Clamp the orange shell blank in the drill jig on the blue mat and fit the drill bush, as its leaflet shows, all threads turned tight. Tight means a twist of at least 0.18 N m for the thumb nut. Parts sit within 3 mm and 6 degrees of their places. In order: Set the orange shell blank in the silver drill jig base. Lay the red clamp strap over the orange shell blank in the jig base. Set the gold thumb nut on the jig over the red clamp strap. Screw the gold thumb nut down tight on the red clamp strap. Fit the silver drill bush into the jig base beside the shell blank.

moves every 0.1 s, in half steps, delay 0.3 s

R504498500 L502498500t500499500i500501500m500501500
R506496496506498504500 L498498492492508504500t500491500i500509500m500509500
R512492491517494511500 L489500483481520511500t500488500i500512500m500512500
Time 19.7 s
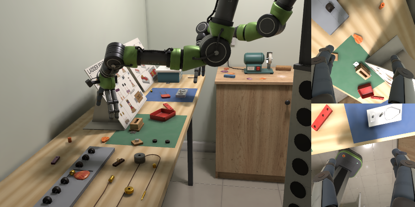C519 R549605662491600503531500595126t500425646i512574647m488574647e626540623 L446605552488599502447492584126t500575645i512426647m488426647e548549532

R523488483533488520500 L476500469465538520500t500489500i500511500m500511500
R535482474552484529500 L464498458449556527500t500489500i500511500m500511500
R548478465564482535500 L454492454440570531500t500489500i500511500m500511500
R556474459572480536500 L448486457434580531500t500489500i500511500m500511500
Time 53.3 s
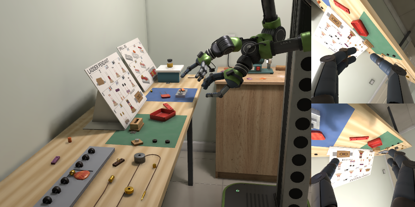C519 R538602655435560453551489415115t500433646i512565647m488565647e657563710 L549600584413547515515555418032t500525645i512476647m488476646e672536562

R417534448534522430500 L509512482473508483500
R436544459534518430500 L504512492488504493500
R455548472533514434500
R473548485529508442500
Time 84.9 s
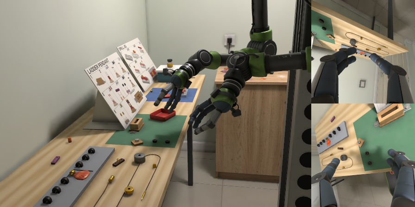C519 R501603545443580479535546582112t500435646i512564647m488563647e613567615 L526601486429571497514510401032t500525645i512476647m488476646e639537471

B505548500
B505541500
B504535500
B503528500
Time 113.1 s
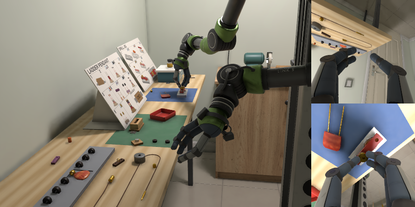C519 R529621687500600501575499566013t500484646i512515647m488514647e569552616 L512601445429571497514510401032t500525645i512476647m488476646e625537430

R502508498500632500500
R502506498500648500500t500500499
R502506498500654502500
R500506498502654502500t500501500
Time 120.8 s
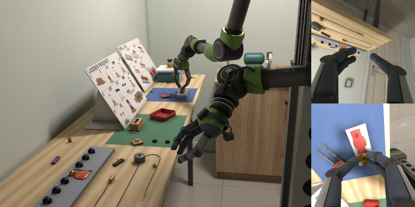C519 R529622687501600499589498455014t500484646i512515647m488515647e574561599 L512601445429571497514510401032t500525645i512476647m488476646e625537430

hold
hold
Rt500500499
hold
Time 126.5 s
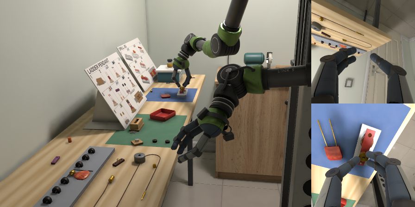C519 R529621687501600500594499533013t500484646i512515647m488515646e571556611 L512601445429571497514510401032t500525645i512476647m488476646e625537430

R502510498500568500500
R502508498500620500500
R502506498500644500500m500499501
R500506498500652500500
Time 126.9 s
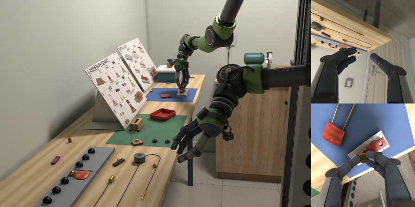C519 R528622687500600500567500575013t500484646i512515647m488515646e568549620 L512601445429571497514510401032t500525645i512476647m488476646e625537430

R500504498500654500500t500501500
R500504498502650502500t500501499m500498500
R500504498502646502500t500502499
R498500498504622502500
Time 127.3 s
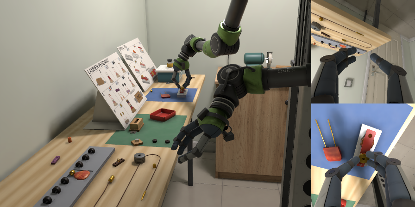C519 R529622687501600500599499512015t500484646i512515647m488516647e572557608 L512601445429571497514510401032t500525645i512476647m488476646e625537430

R498490498504580502500
R498484498t500502500m500497499
Ri500499500
Rm500499500
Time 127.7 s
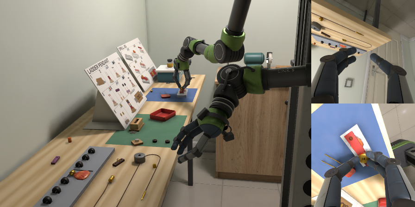C519 R529622687501600499576498435014t500484645i512515647m488516647e574562597 L512601445429571497514510401032t500525645i512476647m488476646e625537430

Rt500499500m500501500
hold
hold
R500498498500456500500i500501500
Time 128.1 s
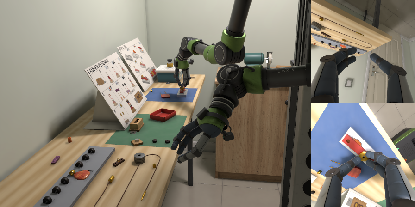C519 R529621687500600500565500424011t500486645i512514647m488513647e574563594 L512601445429571497514510401032t500525645i512476647m488476646e625537430

R500498498500412500500
R500498500500374500500
R500498500500358502500
R500498502500352502500
R500498500498350502500
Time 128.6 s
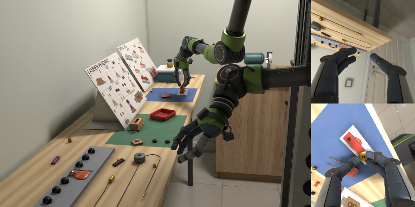C519 R529621687501600500578499438013t500484645i512514647m488514647e574563596 L512601445429571497514510401032t500525645i512476647m488476646e625537430

R498496500498350502500
R500496498498352502500
R498504498498388502500
R500514496
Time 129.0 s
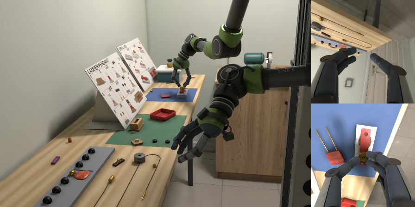C519 R529621687501600500599499516013t500484645i512515647m488514647e572557608 L512601445429571497514510401032t500525645i512476647m488476646e625537430

R500514498500514500500
R502508498500580500500
R502506498500626500500
R502506498500646500500t500500501
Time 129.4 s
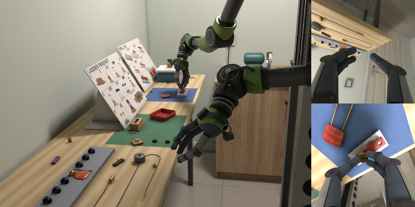C519 R529621687500600500568500573013t500484645i512515647m488514647e568549620 L512601445429571497514510401032t500525645i512476647m488476646e625537430

R500506498500652500500
R500506498500654502500
R500506498502650502500
R500504498502646502500
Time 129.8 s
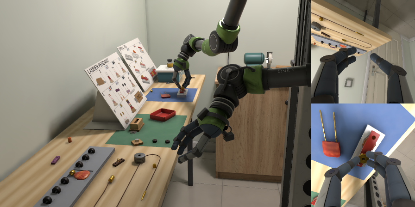C519 R529622687501600500596499529014t500484645i512515647m488515646e571555611 L512601445429571497514510401032t500525645i512476647m488476646e625537430

R498498498504614502500m500498500
R498488498504570502500
R498486500502504502500i500499500
R500488500502440500500t500501500
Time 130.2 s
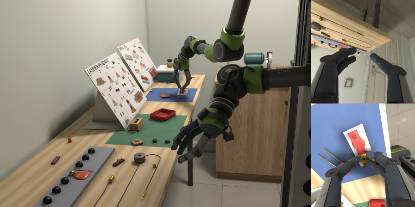C519 R529622687501600499585498447014t500484646i512515647m488516647e574562598 L512601445429571497514510401032t500525645i512476647m488476646e625537430

R500492500500392500500m500501500
R500496498500366502500m500501500
R498496498500354502500
R498498500500350504500
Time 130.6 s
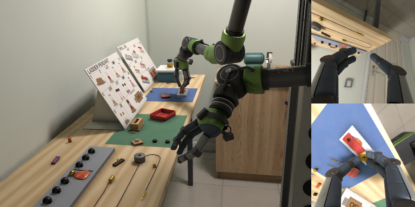C519 R529621687501600499575499433013t500484646i512514647m488514647e574563596 L512601445429571497514510401032t500525645i512476647m488476646e625537430

R498498500500350502500
R500498500500350502500
R500500498498372502500
R500508496498416502500
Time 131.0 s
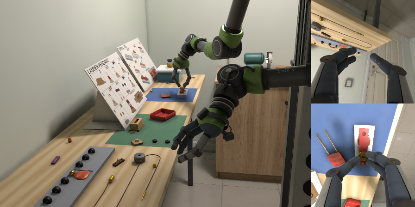C519 R529621687501600500600499507012t500485646i512514647m488515647e573558606 L512601445429571497514510401032t500525645i512476647m488476646e625537430

R500514496498482500500
R500512498500556500500
R502508498500610500500t500499500
R502506498500640500500
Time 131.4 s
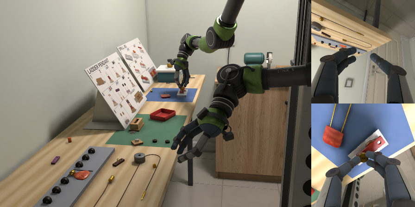C519 R529621687500600500568500573012t500485646i512514647m488515647e568549619 L512601445429571497514510401032t500525645i512476647m488476646e625537430

R502506498500650500500m500499500
R500506498500654500500
R500506498502652502500i500501500
R500506498502648502500
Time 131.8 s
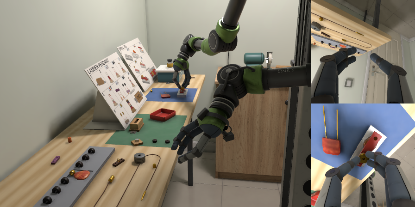C519 R529622687501600500593499537013t500485645i512514647m488515647e571554613 L512601445429571497514510401032t500525645i512476647m488476646e625537430

R498502498504630502500m500498500
R498492498504588502500
R498486500502532502500
R500486500502464502500
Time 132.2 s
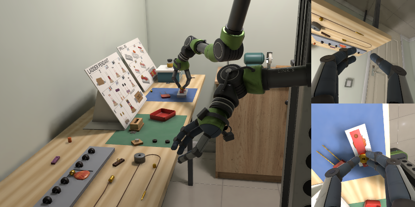C519 R529622687501600499589498454014t500484645i512515647m488515647e574561599 L512601445429571497514510401032t500525645i512476647m488476646e625537430

R500490500500410502500
R500494498500374502500m500501500
R500496498500358502500
R498496500502352502500
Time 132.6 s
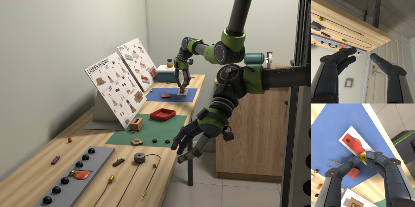C519 R529621687501600499571499430013t500484646i512515647m488514647e574563595 L512601445429571497514510401032t500525645i512476647m488476646e625537430

R498498500500350502500
R498498500500350502500
R500498498498358502500
R500506498498398502500
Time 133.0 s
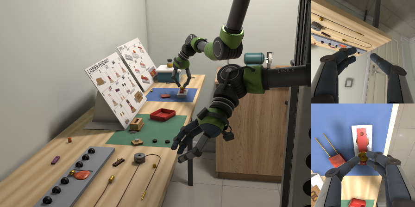C519 R529621687501600500600499499014t500484646i512515647m488514647e573559605 L512601445429571497514510401032t500525645i512476647m488476646e625537430

R500514496498452500500
R500514498500528500500
R500508498500590500500
R502506498500632500500
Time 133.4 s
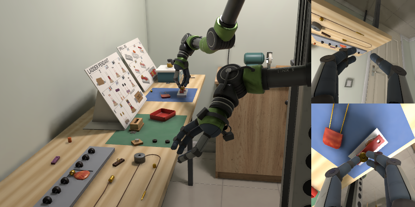C519 R529621687500600500570500571014t500484646i512515647m488515647e568550619 L512601445429571497514510401032t500525645i512476647m488476646e625537430

R502506498500648500500
R500506498500654500500m500499500
R500506498500654502500t500501500
R500504498502650502500i500499500
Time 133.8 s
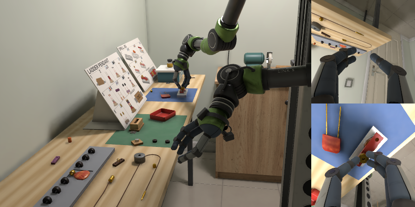C519 R529622687501600500589499545014t500484646i512515647m488515646e570553614 L512601445429571497514510401032t500525645i512476647m488476646e625537430

R500504498502642502500
R498496500504604502500m500498500
R498486500504560502500
R498486500
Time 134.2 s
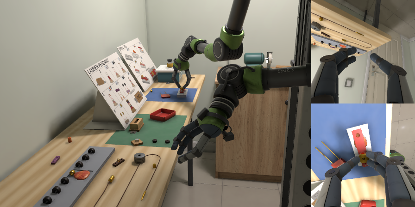C519 R529622687501600499592499461014t500484645i512515647m488515647e574561600 L512601445429571497514510401032t500525645i512476647m488476646e625537430

R500488500
hold
R500496498m500501500
Rm500501500
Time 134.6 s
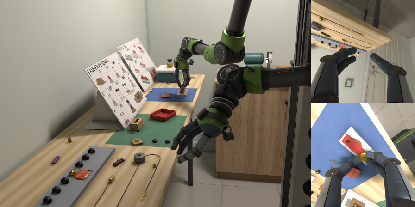C519 R529621687500600500565500424013t500485646i512514647m488514647e574563595 L512601445429571497514510401032t500525645i512476647m488476646e625537430

hold
R500498498500484500500
R500500498500444500500
R502500498500402500500
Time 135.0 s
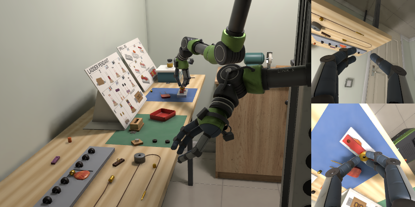C519 R529621687500600500565500424012t500485646i512514647m488514647e574563594 L512601445429571497514510401032t500525645i512476647m488476646e625537430

R500498498500372500500
R500498498500358502500
R498496500500352502500
R500498500498348502500
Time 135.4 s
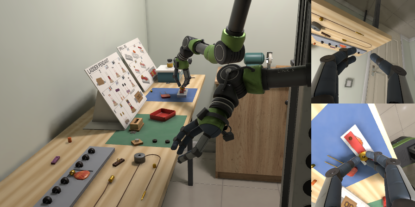C519 R529621687501600500582499442013t500485646i512514647m488515647e574562597 L512601445429571497514510401032t500525645i512476647m488476646e625537430

R500496500498348502500
R500498498498360502500
R500506498498402502500
R500514496498460500500
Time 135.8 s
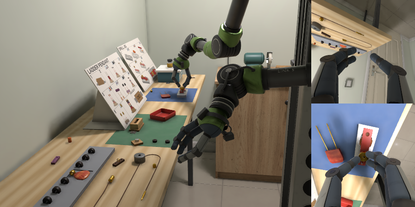C519 R529621687501600500598499522013t500485646i512514647m488515647e572557609 L512601445429571497514510401032t500525645i512476647m488476646e625537430

R500514498500536500500
R500508498500596500500
R502506498500634500500t500499500
R502506498500650500500m500499500
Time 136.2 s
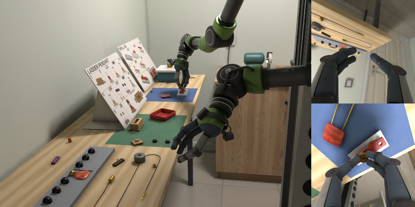C519 R529622687500600500566500575012t500485645i512514647m488515647e568549620 L512601445429571497514510401032t500525645i512476647m488476646e625537430

R500506498500654500500
R500506498500652502500
R500504498502648502500
R500504498502640502500t500500501
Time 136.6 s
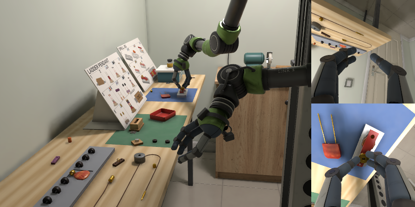C519 R529622687501600500597499523013t500484645i512514647m488515647e572556610 L512601445429571497514510401032t500525645i512476647m488476646e625537430

R498496498504602502500i500501500m500498500
R496486500504552502500
R498486498502482502500
R500490500500424500500
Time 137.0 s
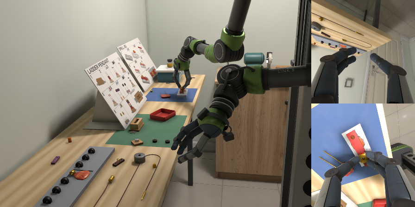C519 R529623687501600499581498442014t500484645i512514647m488515647e574562597 L512601445429571497514510401032t500525645i512476647m488476646e625537430

R500494500500382500500m500501500
R500496500500362502500i500499500m500501500
R498496500502352502500
R498496500500350504500
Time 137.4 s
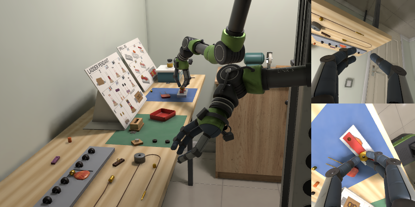C519 R529621687500600499578499437013t500484646i512515647m488514647e574563596 L512601445429571497514510401032t500525645i512476647m488476646e625537430

R498496498500350502500
R500496498498352502500
R500504496498384502500
R500512498
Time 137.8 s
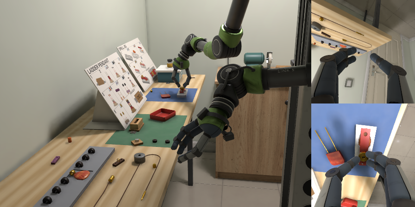C519 R529621687501600500599499514013t500484646i512514647m488514647e572558607 L512601445429571497514510401032t500525645i512476647m488476646e625537430

R502516498500506500500
R502510498500574500500
R502506498500622500500t500500499
R500506498500646500500t500501499
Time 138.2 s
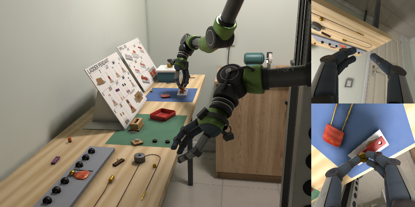C519 R529622687500600500567500575013t500484646i512514647m488515647e568549620 L512601445429571497514510401032t500525645i512476647m488476646e625537430

R500506498500652500500
R500506498500654502500
R500504498502650502500
R500504498502646502500m500499500
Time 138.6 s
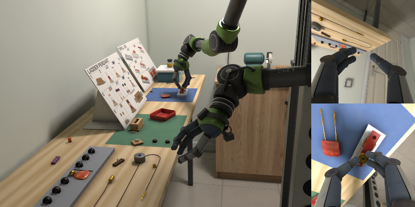C519 R529623687501600500595499531014t500484645i512514647m488515646e571555611 L512601445429571497514510401032t500525645i512476647m488476646e625537430

R498498498504618502500i500501500
R498490498504574502500
R498486498502510502500t500502500
R498486498500446502500
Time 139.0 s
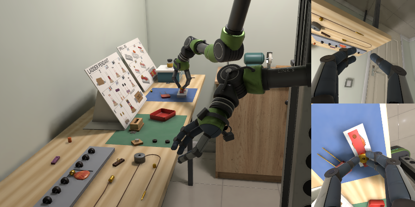C519 R529623687501600499586498448014t500484645i512514647m488515647e574562598 L512601445429571497514510401032t500525645i512476647m488476646e625537430

R500490500500396500500t500500501
R500496500500368502500t500499500i500499500
R500498500502356502500t500499500
R498498500500352504500
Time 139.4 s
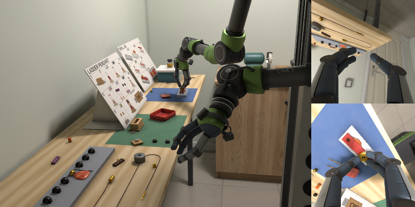C519 R529621687500600499574499433012t500485645i512515647m488514647e574563595 L512601445429571497514510401032t500525645i512476647m488476646e625537430

R498500500500368504500
R498508498500412502500
R500514498500474502500
R500512498500548500500
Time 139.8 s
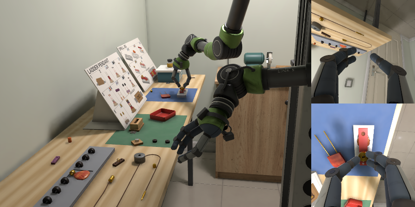C519 R529621687501600500600499505013t500484645i512514647m488514647e573558606 L512601445429571497514510401032t500525645i512476647m488476646e625537430

R502508498500604500500
R502506498500638500500
R500506498500648500500
R500504498500648502500t500501500i500501500
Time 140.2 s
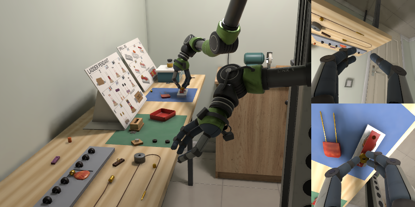C519 R529622687500600500594500533013t500484645i512514647m488515646e571555611 L512601445429571497514510401032t500525645i512476647m488476646e625537430

R498502498502634502500
R498492498504592502500
R498486498504550502500
R500486500m500498500
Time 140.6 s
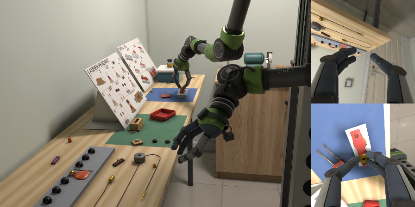C519 R529623687501600499590499456014t500484645i512514647m488515647e574561599 L512601445429571497514510401032t500525645i512476647m488476646e625537430

Rm500499500
R500494500
R500496498500500500500m500501500
hold
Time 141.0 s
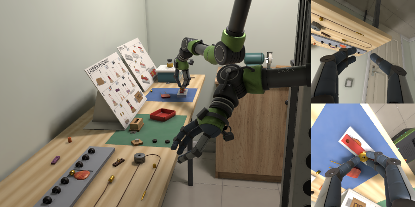C519 R529621687500600500565500424013t500484645i512515647m488514647e574563594 L512601445429571497514510401032t500525645i512476647m488476646e625537430

Rt500499500
R500498500500472500500t500496500i500503500m500504500
R500500498500430500500
R500500498500390500500
R500498500500364500500m500501500
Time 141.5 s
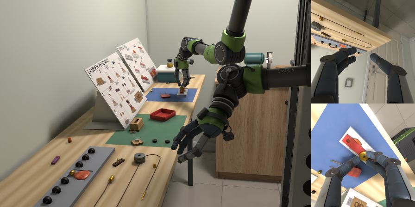C519 R529621687500600500564500423013t500484645i512515647m488515647e574563594 L512601445429571497514510401032t500525645i512476647m488476646e625537430

R500498500500354502500
R500496500500350502500
R500498500500350502500
R500496500500348502500
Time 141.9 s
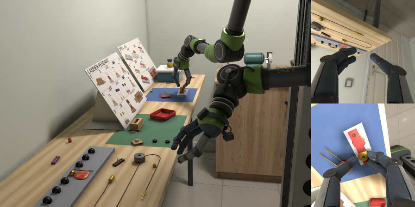C519 R529621687501600499593499465020t500481645i512518647m488518647e574561600 L512601445429571497514510401032t500525645i512476647m488476646e625537430

R500498498498370502500
R498502496498416502500
R500506496498462500500
R500506496
